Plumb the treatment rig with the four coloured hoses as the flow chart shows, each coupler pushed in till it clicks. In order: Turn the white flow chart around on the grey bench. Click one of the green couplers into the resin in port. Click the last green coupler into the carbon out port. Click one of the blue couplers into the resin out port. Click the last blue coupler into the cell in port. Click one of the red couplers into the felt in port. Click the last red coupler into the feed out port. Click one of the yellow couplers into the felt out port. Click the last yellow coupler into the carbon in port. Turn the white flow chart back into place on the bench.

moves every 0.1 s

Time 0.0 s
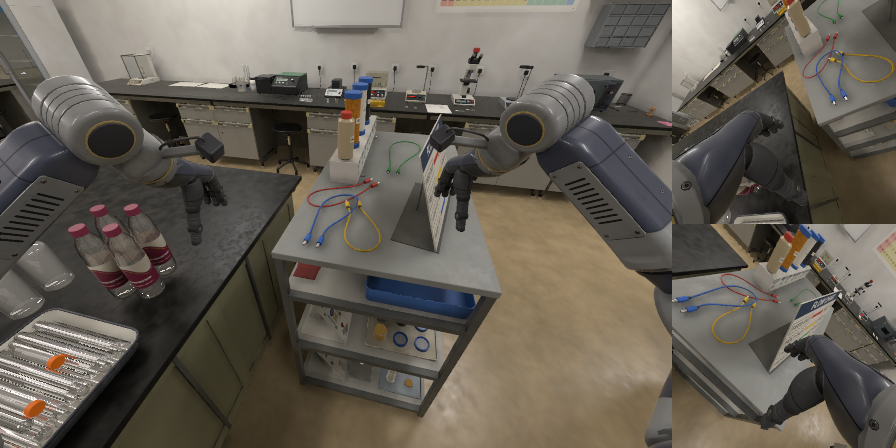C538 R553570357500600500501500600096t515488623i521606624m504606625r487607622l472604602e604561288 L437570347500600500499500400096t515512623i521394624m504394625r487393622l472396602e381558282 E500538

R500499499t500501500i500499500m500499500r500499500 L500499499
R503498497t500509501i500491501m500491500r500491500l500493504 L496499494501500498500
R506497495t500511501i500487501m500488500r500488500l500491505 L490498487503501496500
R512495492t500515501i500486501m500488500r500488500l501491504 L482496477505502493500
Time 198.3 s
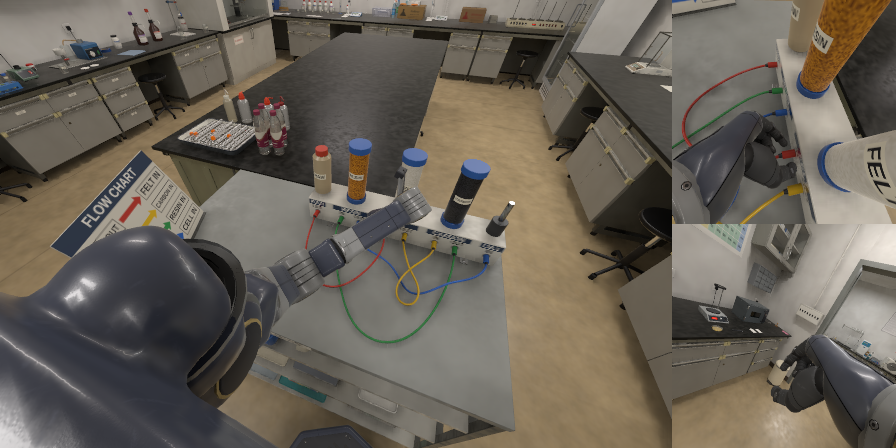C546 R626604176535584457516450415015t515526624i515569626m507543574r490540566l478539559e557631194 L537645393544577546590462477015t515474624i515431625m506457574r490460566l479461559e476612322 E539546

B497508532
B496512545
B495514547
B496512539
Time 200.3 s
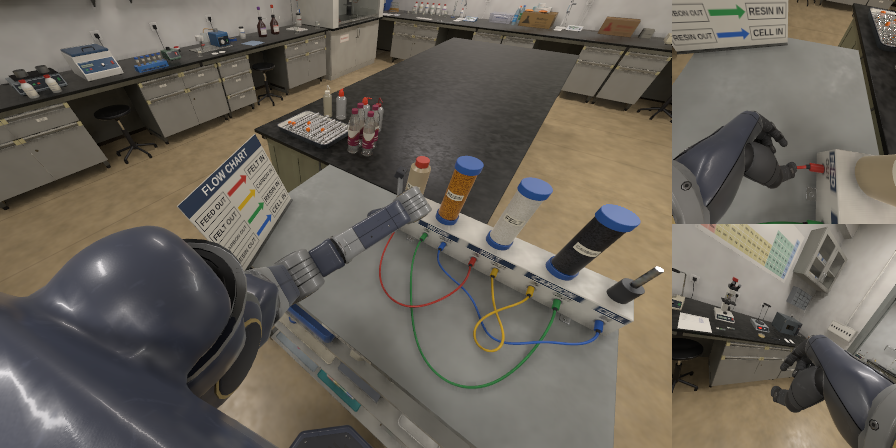C546 R626605176535584457516450415015t515526624i515569626m507543574r490540566l478539559e556631194 L536645394544577547590462477015t515474624i515431625m506457574r490460566l479461559e475612322 E539546

hold
hold
Lt500505501i500494501m500500505r500501502
Lt500517502i501482502m499496522r500501516l501502506
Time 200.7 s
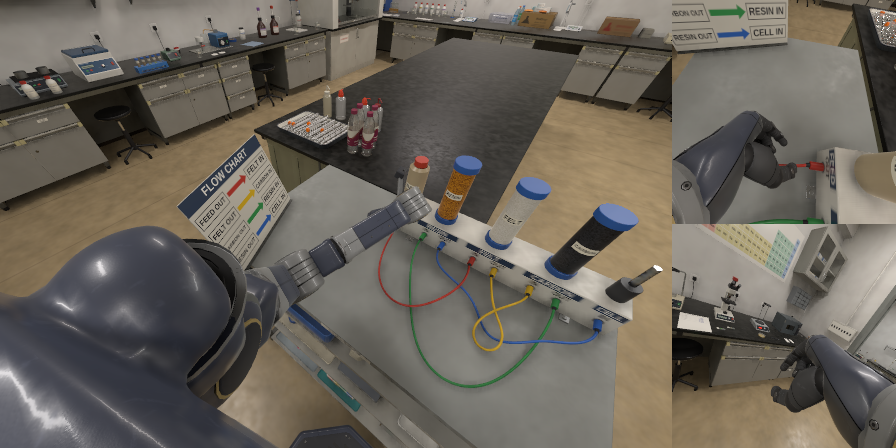C546 R626605176534584458516450415015t515526624i515569626m507543574r490540566l478539559e555631195 L536645394544577547590462477019t515477625i515428626m506457577r490460567l479461560e475612323 E539546

Lt500529501i501471500m497474544r498488541l500498529
Lt500532498i505472498m497451544r497453553l496472547
Li506481497m499442527r496438538l493443539
Lm501466508r499446514l493437513
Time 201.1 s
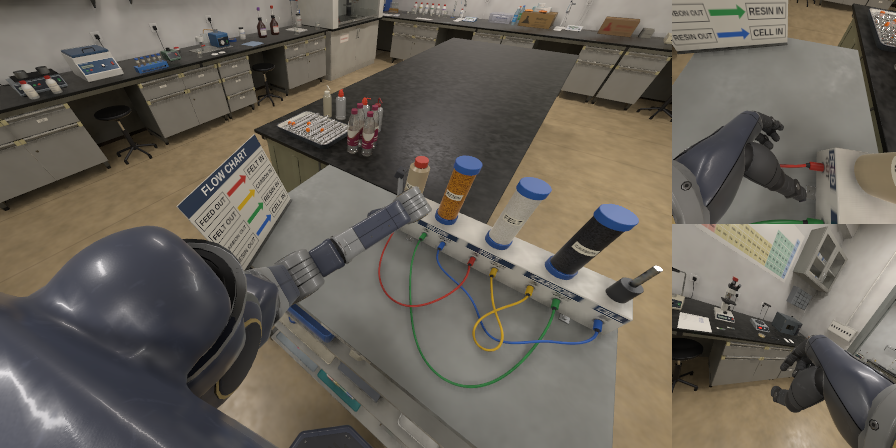C546 R626605176535584458516450415015t515526624i515569626m507543574r490540566l478539559e555631195 L536645394544577547590462477094t515510624i520396625m504405626r487411623l474423610e475612323 E539546

Li502497499m501481500r501477500l496460495
Lr501489498l500486495
Lt501498501i500501501m500499500r500498499l500496498
L494496499t500488501i500512501m500512500r500507499l500505503
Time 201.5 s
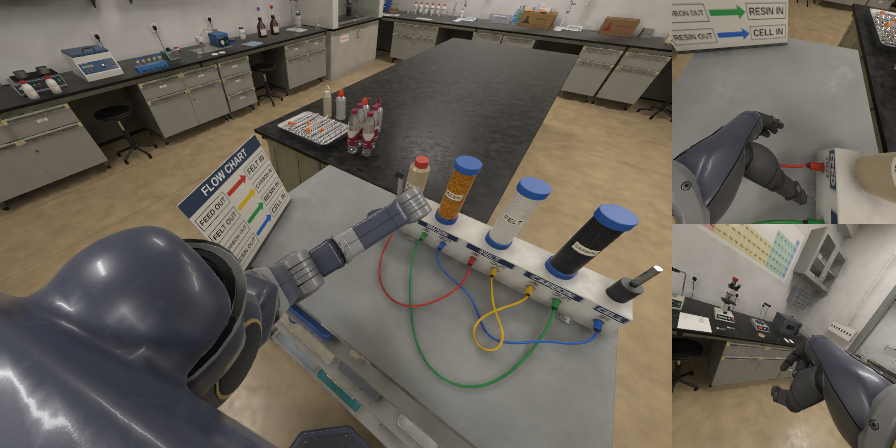C546 R626605176535584457516450415015t515526624i515569626m507543574r490540566l478539559e555631194 L536645394544577547590462477096t515511624i521395624m504396625r487395622l472397603e475612323 E539546

L487490499499501501500t500489501i500516501m500512500r500512500l500507503
L477483499497501501500t500488501m500512500r500512500l500508504
L467476499496501502500i500510499m500512500r500512500l500508503
L459471499495502503500i500512500m500512500r500512500l500511503
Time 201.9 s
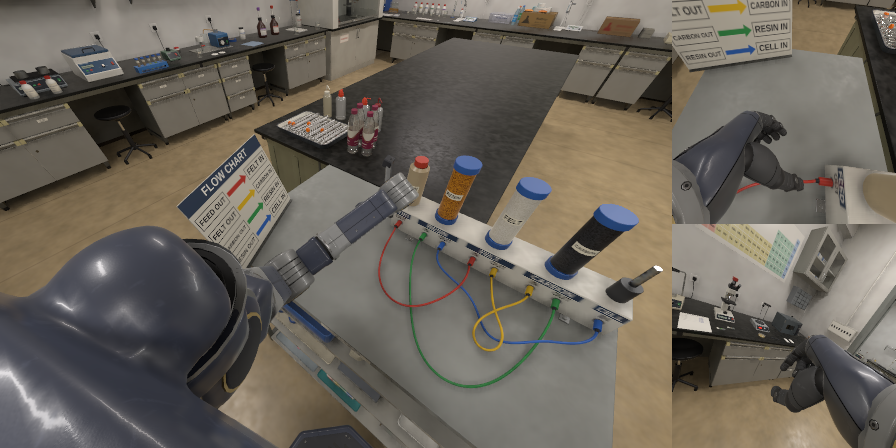C546 R626605176534584457516450415015t515526624i515569626m507543574r490540566l478539559e555631195 L524636393543580542590464477068t515496626i521413625m504413625r487412622l472408608e469613323 E539546

L456468498494503502500t500498498i500513500m500512500r500512500l500516502
L454467498494502503500t500494499i500505500m500505500r500510500l500509501e477493508
L454467499494502503500t500491499i500504500m500505500r500505500l500504500
L456468499494502503500t500489500i500502500m500504500r500503500l500502500
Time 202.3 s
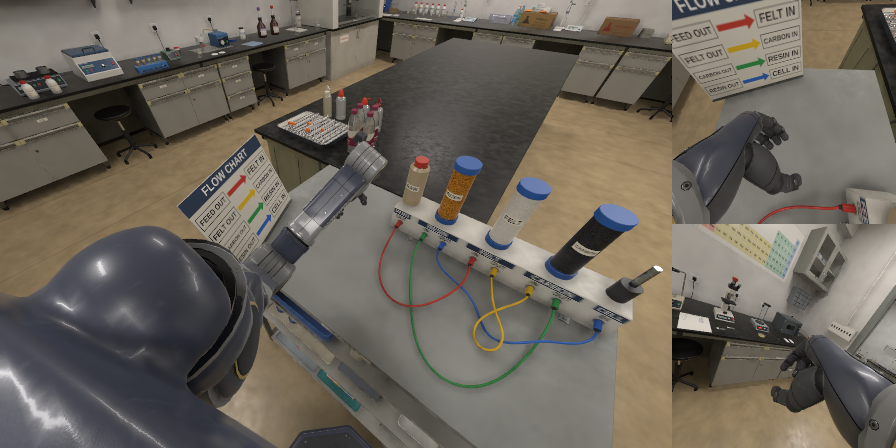C546 R626605176535584457516450415015t515526624i515569626m507543574r490540566l478539559e556631195 L504622393541585533591465477052t515490624i521423625m504422625r487423622l472420610e460611326 E539546

L459469499495502503500t500499500i500501500m500501500e475483513
L461469499495503502500t501490499i500507499m500505499l500502500e450462522
L457469499494503503500t500496500i500501500m500501500r500501500e435445522
L452469498494502503500t500490499i500504500m500503500e440442513
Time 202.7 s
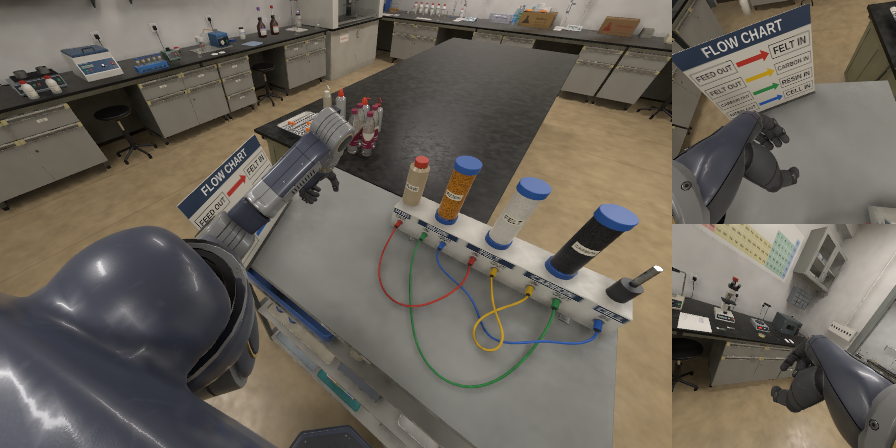C546 R626605176535584457516450415015t515526624i515569626m507543574r490540566l478539559e556631194 L486609392538589525592468476040t515482624i521427625m504426625r487424622l472422609e440596333 E539546

L452468498494502503500t499500500i500497500m500499500e451447504
L453468499494502503500t500501500i500498500e459453497
L453471502494502503500e463453492
L452476506494503503500e468453489
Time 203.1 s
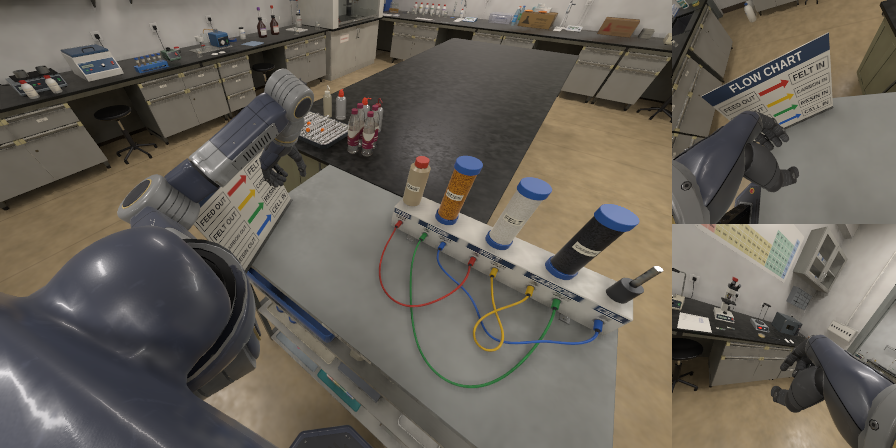C546 R626605176535584457516450415015t515526624i515569626m507543574r490540566l478539559e556631194 L465596393534593515592470476041t515482624i521425625m504425625r488424622l472422609e420574332 E539546

L450482511493503503500e473453487
Re501500500 L449487516494502503500e480455487
L448490519495502503500e487461488
L448492519495502503500e494475493
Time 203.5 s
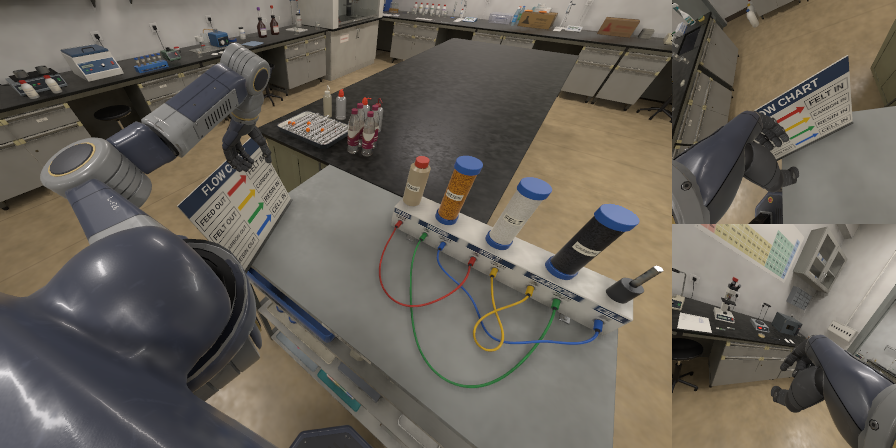C546 R626604177535584457516450415015t515526624i515569626m507543574r490540566l478539559e556631194 L442591400531595505593472475042t515482624i521425625m504425625r488424622l472422609e411554326 E539546

L448493519495502503500e501488500
L449493520495502503500e506491504
L452496518495502503500e510492508
L459498515496502503500
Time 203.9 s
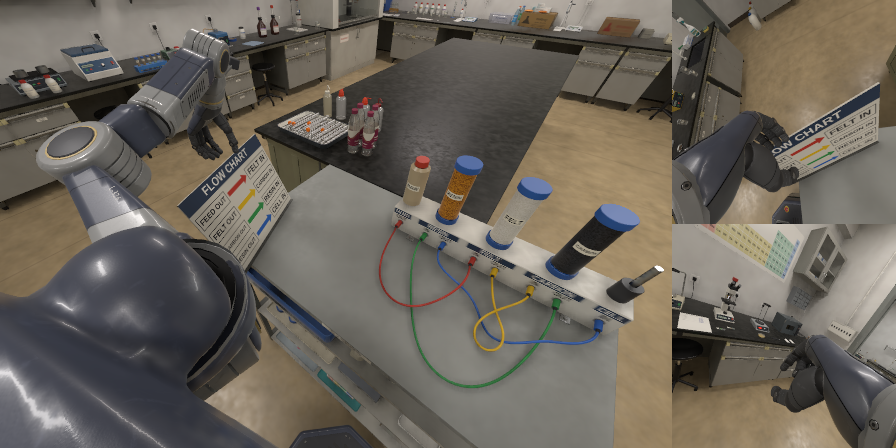C546 R626604177535584457516450415015t515526624i515569626m507543574r490540566l478539559e556631194 L419589409527596496593473475042t515482624i521425625m504425625r488424622l472422609e413549328 E539546

L470503511497502503500
L480507507498501502500
L490508503
L497506500500500501500
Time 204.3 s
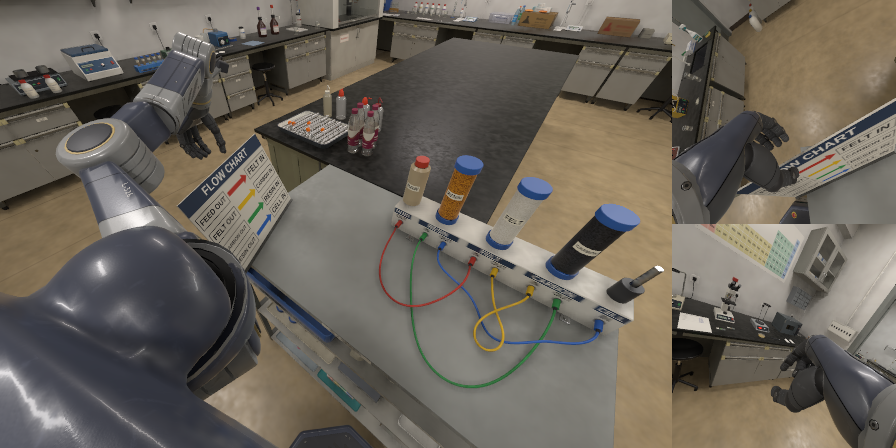C546 R626604176535584457516450415015t515526624i515569626m507543574r490540566l478539559e557631194 L411591412525596493593474474042t515482624i521425625m504425625r488424622l472422609e416549331 E539546

L500503499
L501501498
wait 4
L501498498
hold
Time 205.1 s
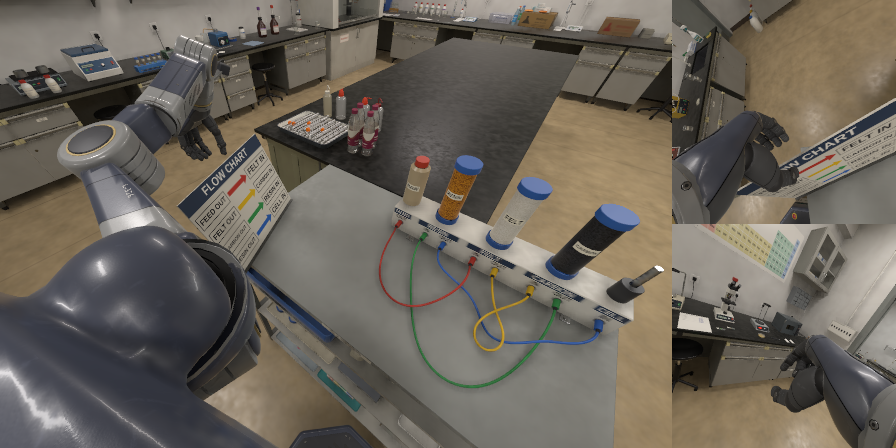C546 R626604176535584457516450415015t515526624i515569626m507543574r490540566l478539559e557631194 L411592412525597493593474474042t515482624i521425625m504425625r488424622l472422609e416550331 E539546

L501498498
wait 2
L501502498
L502506498500501500500
L504510498
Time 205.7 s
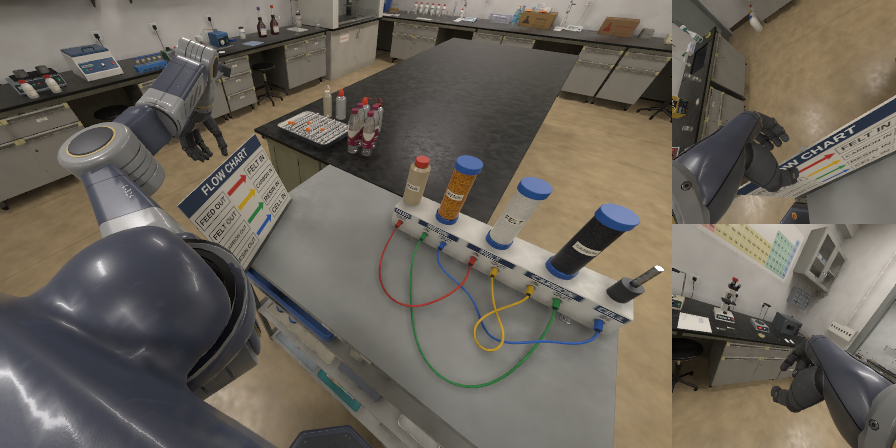C546 R626604176535584457516450415015t515526624i515569626m507543574r490540566l478539559e556631194 L412593412525597493593474474042t515482624i521425625m504425625r488424622l472422609e416551331 E539546

L505513498500501500500
L505516497
L505517497500501500500
L505517497e497506497
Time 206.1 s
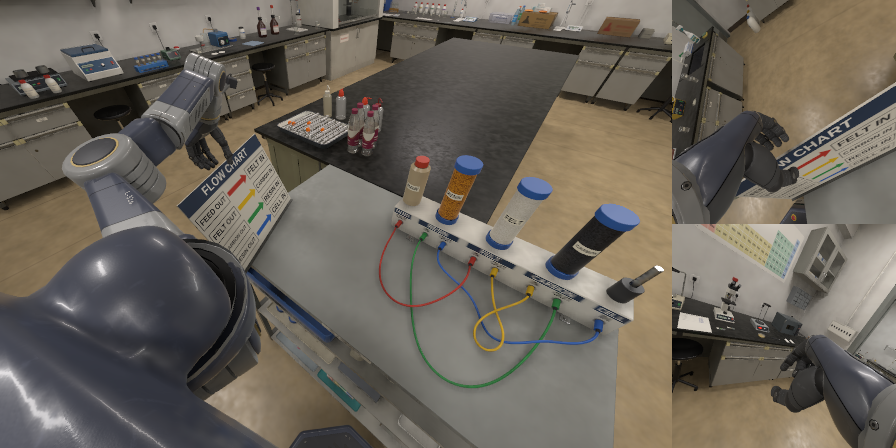C546 R626604176535584457516450415015t515526624i515569626m507543574r490540566l478539559e556631194 L414601411525597492593474472042t515482624i521425625m504425625r488424622l472422609e415555330 E539546

L505517497
L504516497
L503514497
L503509497
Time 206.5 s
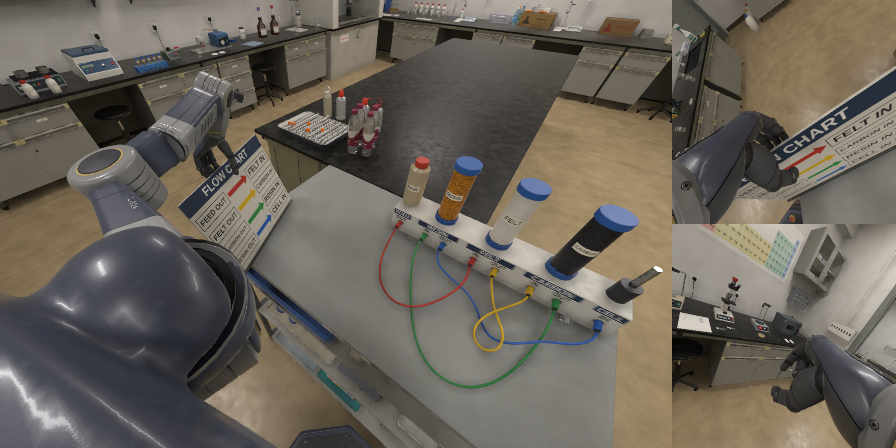C546 R626605176535584457516450415015t515526624i515569626m507543574r490540566l478539559e556631195 L416609411525597492592474472042t515482624i521425625m504425625r488424622l472422609e414558329 E539546

L503506497
L501503498
hold
hold
hold
